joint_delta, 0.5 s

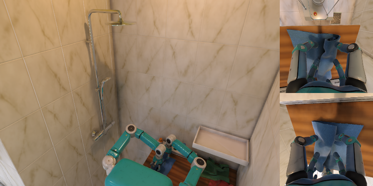R joints 87 31 -62 86 -90 89 27, 486 -21 70, 0 19 -98, -71 -69 -14, 60, tips 0 -36 123, 36 0 123, 0 36 123, -36 0 123. L joints 111 25 -85 105 -74 84 -126, 340 3 66, 0 14 -99, -70 71 9, 59, tips 0 36 123, 36 0 123, 0 -36 124, -36 0 123. Torso joints 331. Base. Camera -615 -357 1357, 77 42 -49, 47 -88 0

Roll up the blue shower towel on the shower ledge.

R586402433373496604491499t500500500i500500500m500500500r500500500 L446608539602449401503499t500500500i500500500m500500500r500500500 B500500500
